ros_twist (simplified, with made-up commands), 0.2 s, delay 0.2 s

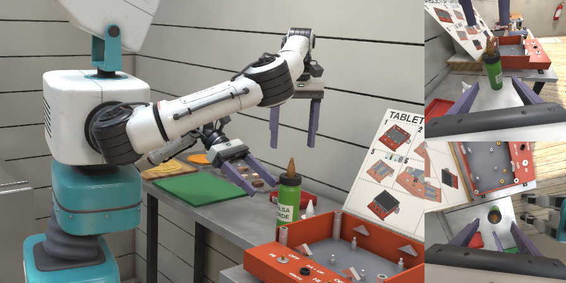R 526 -100 257, 0 0 -100, -99 17 0, 90. L 486 -27 118, 43 -76 -50, -87 -49 0, 95. Base. Camera -167 -1221 572, 38 90 -24, 92 -38 4

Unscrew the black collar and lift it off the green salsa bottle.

right_twist: {linear: {x: 0.006, y: -0.002, z: -0.115}, angular: {x: 0.00, y: 0.00, z: 0.00}}
right_gripper: {position: 0.076}
left_twist: {linear: {x: 0.061, y: -0.100, z: -0.073}, angular: {x: 0.04, y: 0.01, z: 0.00}}
left_gripper: {position: 0.080}
cmd_vel: {linear: {x: 0.000, y: 0.000}, angular: {z: 0.00}}
